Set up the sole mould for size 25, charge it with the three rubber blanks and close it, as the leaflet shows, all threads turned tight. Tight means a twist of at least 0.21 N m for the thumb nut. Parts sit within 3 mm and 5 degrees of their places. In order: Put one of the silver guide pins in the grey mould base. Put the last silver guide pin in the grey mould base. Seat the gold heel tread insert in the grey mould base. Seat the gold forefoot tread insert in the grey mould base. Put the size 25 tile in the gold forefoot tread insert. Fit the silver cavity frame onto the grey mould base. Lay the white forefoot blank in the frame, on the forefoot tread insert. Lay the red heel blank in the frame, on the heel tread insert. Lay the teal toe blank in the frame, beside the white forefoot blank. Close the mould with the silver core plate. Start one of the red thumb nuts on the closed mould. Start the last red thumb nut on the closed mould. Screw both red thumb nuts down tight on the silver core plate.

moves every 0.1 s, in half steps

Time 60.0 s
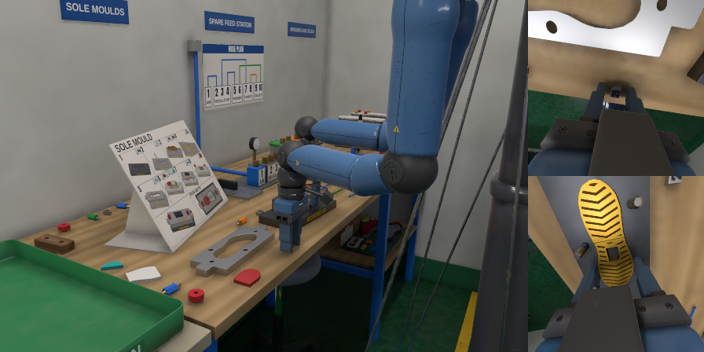C516 R531615579500600500420500559060e604550545 L516619507500600500551500586038e564551444

hold
L500500500
hold
hold
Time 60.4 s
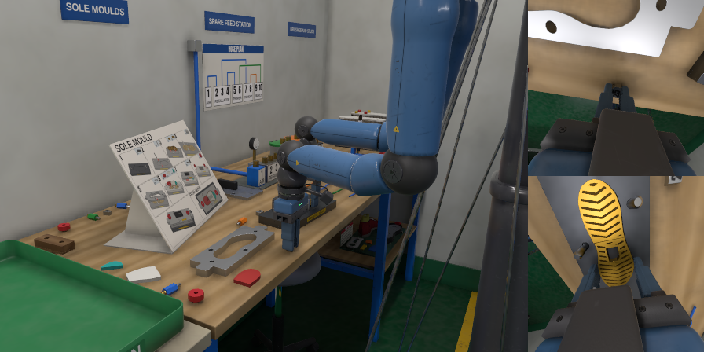C516 R531615579500600500420500559060e604550545 L516619507500600500551500586015e564551444

hold
hold
hold
R500498500500500500500
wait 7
R500500500500500500510
R500500500500500500508
hold
hold
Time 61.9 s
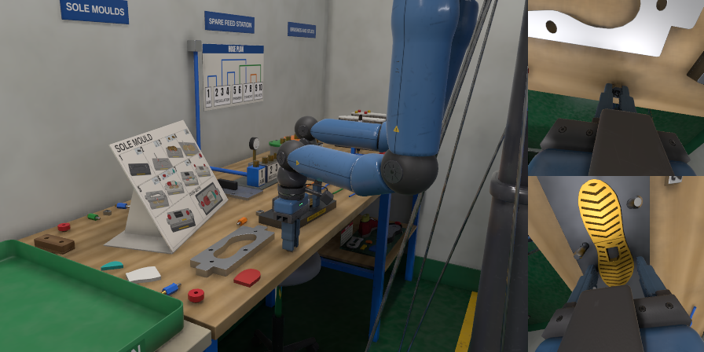C516 R531615579500600500420500559068e604550545 L516619507500600500551500586015e564551444

R500498500 L500498500
R499494498 L498490501
R499486498 L498478499
R501474498 L499460498
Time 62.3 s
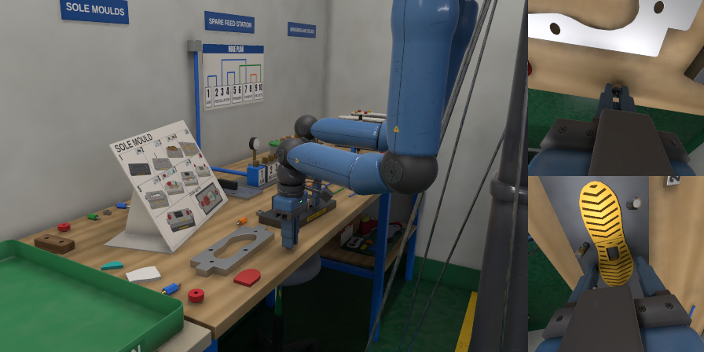C516 R531613579500600500420500559068e604550545 L516617507500600500551500586015e564551444

R502464499 L501444504500504500500
R502458501 L500434516498510501500
R502456506 L497434534498520501500
R505464519 L491448558499536498500
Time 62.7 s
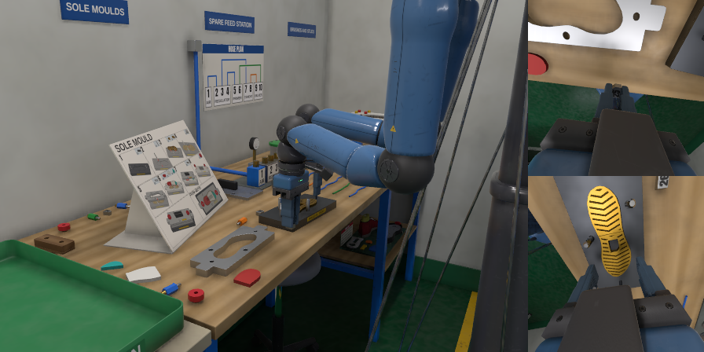C516 R532604579500600501420500559068e604550545 L516603511499600500558501582015e562551446

R512474536 L487464582499552498500
R519484555 L489478604500564500500
R524490566500500500500 L490486617500572500500
R526496567 L493492620500576500500
